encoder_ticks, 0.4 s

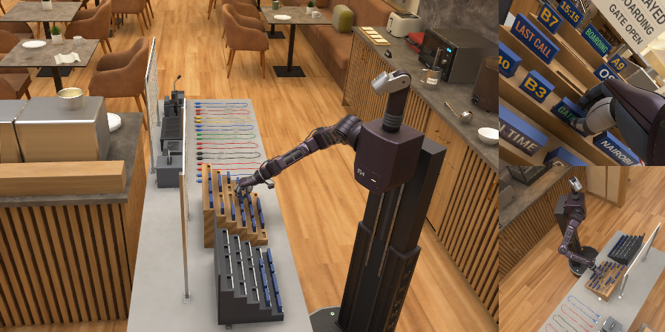R joints -38 47 17 96 7 -23 55, 326 -505 131, 24 -13 -96, 85 -45 28, 8, tips 13 28 105, 20 49 105, 5 49 106, -8 34 54, -18 33 49. Torso joints 906. Base. Camera 1283 876 1379, -49 -68 -54, -82 56 4
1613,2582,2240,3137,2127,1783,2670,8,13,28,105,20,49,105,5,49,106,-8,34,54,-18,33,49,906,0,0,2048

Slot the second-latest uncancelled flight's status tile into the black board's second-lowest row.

1523,2589,2319,3273,2147,1702,2680,0,14,39,101,19,44,104,5,44,103,-8,34,52,-17,33,47,906,0,0,2048
